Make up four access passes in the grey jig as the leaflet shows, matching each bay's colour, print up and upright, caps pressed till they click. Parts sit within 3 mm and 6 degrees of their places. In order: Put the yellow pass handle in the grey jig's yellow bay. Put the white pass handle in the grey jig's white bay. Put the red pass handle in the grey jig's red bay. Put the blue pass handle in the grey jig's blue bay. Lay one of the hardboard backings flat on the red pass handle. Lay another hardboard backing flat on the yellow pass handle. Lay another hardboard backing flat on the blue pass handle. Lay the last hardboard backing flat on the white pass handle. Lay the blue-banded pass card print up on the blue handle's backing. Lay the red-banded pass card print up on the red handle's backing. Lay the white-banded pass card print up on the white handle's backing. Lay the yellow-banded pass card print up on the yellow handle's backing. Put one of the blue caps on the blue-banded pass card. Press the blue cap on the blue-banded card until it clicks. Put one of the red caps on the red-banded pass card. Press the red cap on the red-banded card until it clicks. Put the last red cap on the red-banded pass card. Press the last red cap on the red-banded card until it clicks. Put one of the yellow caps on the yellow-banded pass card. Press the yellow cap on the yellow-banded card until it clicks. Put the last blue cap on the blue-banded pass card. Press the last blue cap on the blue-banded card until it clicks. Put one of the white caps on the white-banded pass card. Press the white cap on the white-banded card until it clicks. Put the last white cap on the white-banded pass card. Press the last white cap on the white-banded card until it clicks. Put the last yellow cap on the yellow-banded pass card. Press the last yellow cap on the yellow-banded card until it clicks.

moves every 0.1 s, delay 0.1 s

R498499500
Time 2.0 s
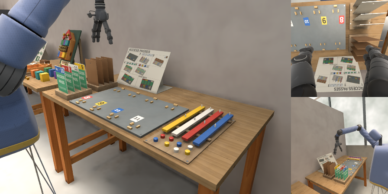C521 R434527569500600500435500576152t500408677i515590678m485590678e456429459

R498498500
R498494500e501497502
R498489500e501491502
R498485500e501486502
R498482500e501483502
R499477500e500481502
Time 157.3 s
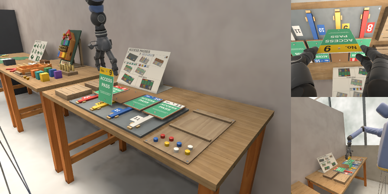C521 R450562524508599510434498575120t500425676i515571678m485564678e482434426

R531513534497500503500e497514529
R531516533497500502500e496515531
R530521533498500502500e496519531
R527526531498500502500e495523533
R525530529e495527532
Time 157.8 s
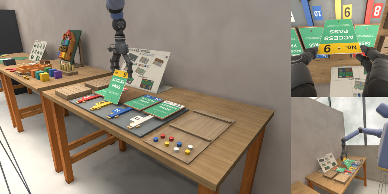C521 R467571542501600502434499575120t500425676i515571678m485564678e479441442

R523533526499500500500e494529532
R519535522e494530529
R516535519500500499500e493528527
R513532515500500500500e493528524
R510528513499500500500e493525521
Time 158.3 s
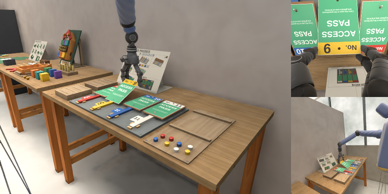C521 R479590556498600499434499575120t500425676i515571678m485564678e475454459

R508521510499500500500e493522519
R506515508499500501500e493518517
R505512506e493513515
R504509506499500500500e494512513
R501504504e496510509
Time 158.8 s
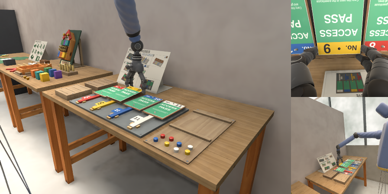C521 R484601561496600497434499575120t500425676i515571678m485564678e472463468

Re497507506
hold
hold
R499499500
hold
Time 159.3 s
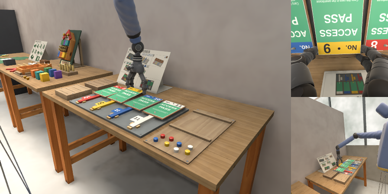C521 R485603562496600496434500575120t500425676i515571678m485564678e471465470

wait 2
R498500500
R499501500i500497501
Rt500501500i500499500
Rt500499500i500501500m500501500
Rt500497500i500502500m500503500
Rt500496500i500503500m500504500
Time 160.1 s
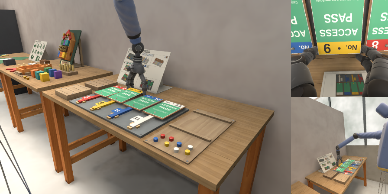C521 R485604562496600496434500575122t500424676i515572677m485564678e471466470

Rt500495500i500504500m500505500
Rt500497500i500505500m500511500
Rt500499500
Rt500501500i500502500
Rt500502500
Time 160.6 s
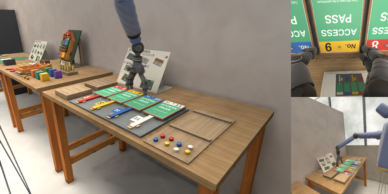C521 R485604562496600496434500575135t500419676i515578678m485576679e471466470

hold
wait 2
R498491500
R498483499t500505500i500495500m500497499
R499478495t500513500i500487500m500489499
R501480489500501500500i500487500
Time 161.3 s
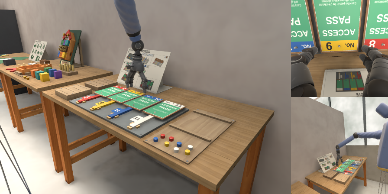C521 R485599562496600496434500575129t500423676i515575678m485575678e471464469

R504486478t500509500i500487500m500488500e509491481
R505495466500501500500t500505500i500487500m500487500e513494472
R507498456500502500500t500504500i500487500m500487500e516495463
R508499450500502500500t500505500i500487500m500487500e517496457
R509499447500502500500t500508500i500487500m500487500e517498452
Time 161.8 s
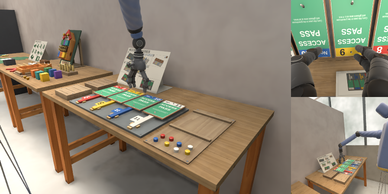C521 R488595545496600497436500577097t500436676i515555678m485556678e478457455

R508499447t500509500i500488500m500487500e515499452
R508498448500502500500t500510500i500488500m500488500e512497454
R508498448t500509500i500488500m500488500e510496454
R508500447500502500500t500512500i500488500m500488500e510507450
R509499447500502499500t500512500i500489500m500489500e510516443
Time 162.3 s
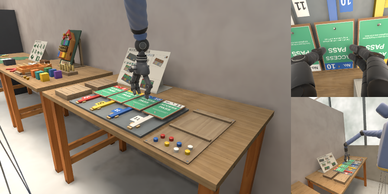C521 R494595517497600498438500579066t500449676i515537678m485538678e486454428

R509499447500502499500t500512500i500489500m500489500e507513445
R509499447t500512500i500496500m500496500e503504451
R508499448500502500500t500512500i500496500m500496500e500500454
R508499449t500512500m500497500e499510448
R509498448500502499500t500501500i500498500m500498500e497516445
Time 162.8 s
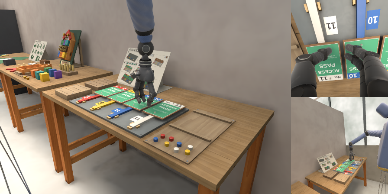C521 R499596488498600499441499581037t500468676i515526678m485527678e489457398

R509499447t500500499i500496500m500496500e495513447
R508499447500502500500t500500501i500501500m500501500e492507450
R509499448500502500500t500505500i500499500m500499500e491504454
R508499448500502499500
R508499448500502499500t500503500i500500501
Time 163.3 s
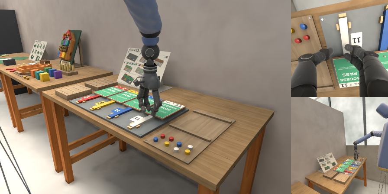C521 R505596460499600500444499583030t500472677i515524678m485525678e485462368

R508503447t500502500i500499500m500498500e484517450
R509503449499501500500t500501500i500501500m500500501e484518455
R508507453m500501500e485512462
R506509461500501499500m500501500
R503509472
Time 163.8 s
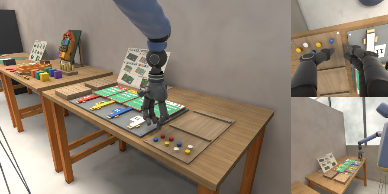C521 R510599433499600500446499584028t500474676i515525678m485524678e477467343

R502505482
R501503492
hold
hold
R498498500
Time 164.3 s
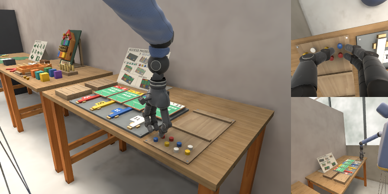C521 R512602426500600500446500584028t500474676i515525678m485524678e474470336

Rt500503499i500498499m500498499
Rt500502500i500498500m500498500
Rm500498500
Rt500501500i500499500
Rt500500501i500499500
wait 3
Rt500500499
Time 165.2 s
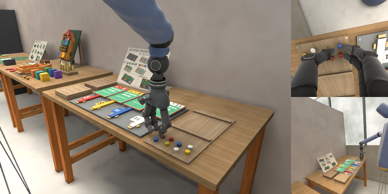C521 R512602426500600500446500584024t500476676i515522678m485522678e474470336

R499498500
hold
hold
hold
R498497500
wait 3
R498501500500503500500
R497503499500506500500
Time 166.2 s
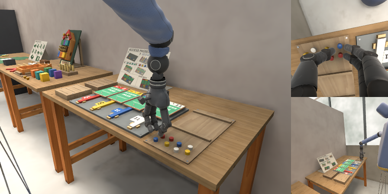C521 R511602426500600500446500584024t500476676i515522678m485522678e474470336

R496505498500508500500
R496506497500509500500
R496508498500507500500
R497509499500504500500t500503500i500497500m500497500
R498508500t500504500i500496500m500496500
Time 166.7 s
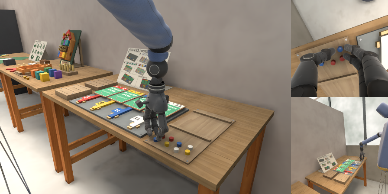C521 R510606425500600500458500591024t500476676i515522678m485522678e474471336

R499507500m500496500
R499504500t500504500i500496500m500496500
Rt500504500i500496500m500496500
Ri500496500m500496500
Rt500504500i500496500m500496500
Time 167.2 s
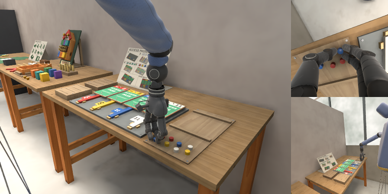C521 R510609425500600500459500591012t500482676i515517678m485517678e474472337

Rt500504500i500496500m500495500
Rt500499500i500496500m500501500
Ri500499500
Rt500503499i500499499m500497499
Rt500507498i500497498m500494498
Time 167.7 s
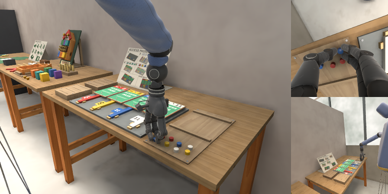C521 R510609425500600500459500591010t500482676i515513678m485516678e474472336

hold
Rm500496499
hold
R498497500i500497499m500495498
R498491500
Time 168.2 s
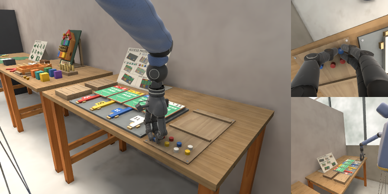C521 R510609425500600500459500591007t500484676i515513677m485515678e474472337

R499484501
R499478505e500492502
R498476512t500506498i500496499
R497477526
R496482537499499500500
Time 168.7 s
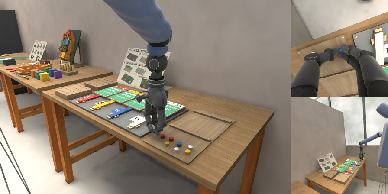C521 R510600429500600501459499591007t500484676i515513677m485514678e474469336

R496490546499496500500m500495498
R496495551500494500500t500507497e519494547
R496498552500493500500
R496498553500493500500i500495498m500494498
R495499552500493500500
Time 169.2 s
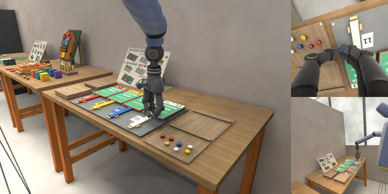C521 R508596454500600499451500587006t500485676i515513678m485514678e483466357

R495497553501493500500e511499548
R495498552501493500500e509498548
R496498552500493499500e508500548
R495497553500493499500e506501551
R495499553501493500500e504501552
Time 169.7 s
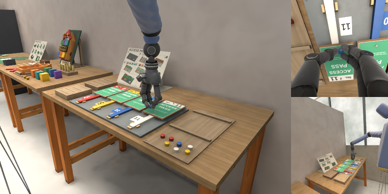C521 R507596483500600499440500580006t500485676i515513677m485514678e488465384

R495499552501493500500
R496497553501493499500
R495500551500493499500
R496498551500494500500
R495500547501495500500e495503546
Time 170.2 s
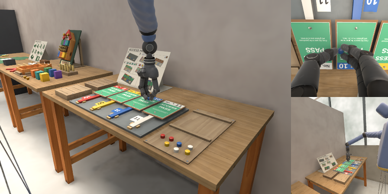C521 R505596511499600499430500571006t500485676i515513677m485514678e489465412

R496502540501497499500
R497502529501498499500
R497501519
R498499509
hold
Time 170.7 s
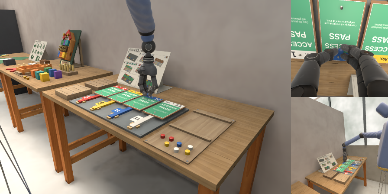C521 R503598528499600500427500568006t500485676i515513677m485514678e486467430

hold
hold
hold
R505500504
R511501508
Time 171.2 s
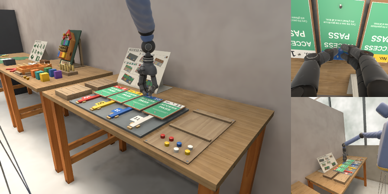C521 R504598529500600500427500568006t500485676i515513677m485514678e486467431

R514502510
R515502510
R510502508
R505502505
R502503502
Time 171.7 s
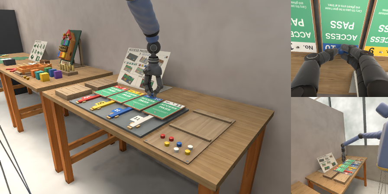C521 R511600534499600500427499568006t500485676i515513677m485514678e485469437

R500504500500500499500
R499505500
R498504500
hold
hold
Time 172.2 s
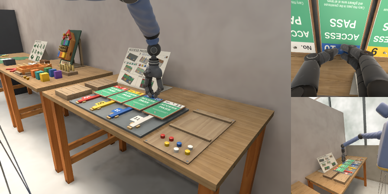C521 R511603534500600500427500568006t500485676i515512677m485514678e484471438

R499500500t500505498i500497499m500495499
Rt500502500i500499500m500498500
R498499500t500499500i500501500m500501500
R498497500t500498500i500502500m500502500
R498491500t500497500i500503500m500503500
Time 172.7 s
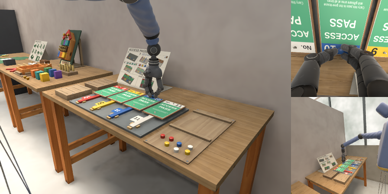C521 R511602534500600500427500568008t500484677i515513678m485515678e484471438

R498486501
R495485504e498492506
R492489507i500502500e498496508
R489495509t500499500i500502500e497502510
R489498510m500501500
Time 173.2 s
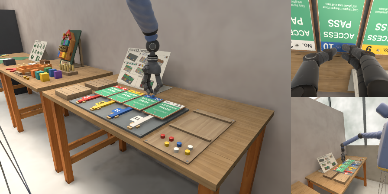C521 R509597536500600500427500568013t500481677i515516678m485518678e484468439

R492502507
R496501504i500501501
R497503501
R498503500
R499504500
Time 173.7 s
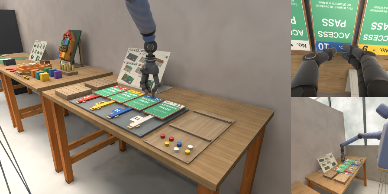C521 R507599538500600500427500568015t500480676i515518678m485518678e483469441

R498506500
R498509500t500498501
R498510500
R498510500
hold
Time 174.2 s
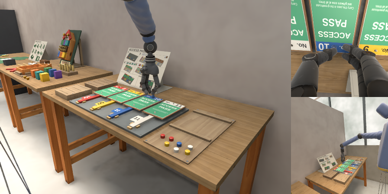C521 R507600538501600499427501568014t500482675i515518679m485518678e483469442

hold
R497502501t500496503
R497494500t500491503i500504500m500504500
R498487494501501501500t500491503
R500484485501502501500t500494501
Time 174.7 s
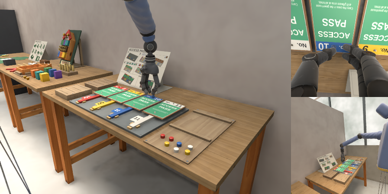C521 R507599538500600499427501568021t500477678i515520679m485520678e483469442

R502487472501504500500t500500499
R503494461500506500500
R504499453500508501500t500502499e508500460
R505500449500509501500
R505499447500509500500
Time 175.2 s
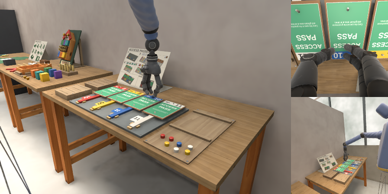C521 R510595517500600500436500577025t500475677i515522679m485522678e488466419

R505499446499509500500t500501500
R506499446499509500500
R505499446500509500500e500501452
R505499446500509500500e498500453
R505499446499509501500e496501453
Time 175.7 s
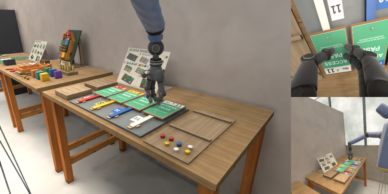C521 R513595490501600501449500586024t500476677i515522679m485522678e489466396

R505500446499509501500e495505454
R506499447500510500500e493504454
R506498447500510500500
R504501446499509500500
R506500446499508500500
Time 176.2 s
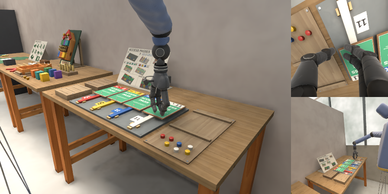C521 R517596458500600500466500594024t500476677i515522679m485522678e484467364

R505504447499507500500
R505507452500505500500e487506464
R504510460e490505473
R502509471
R501506481
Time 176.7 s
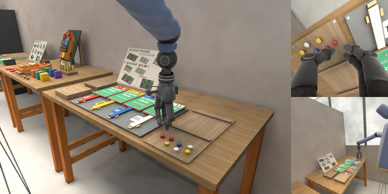C521 R520600436500600500473500596024t500476677i515522679m485522678e479470347

R500503491
hold
R499498500
hold
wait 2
R494503499
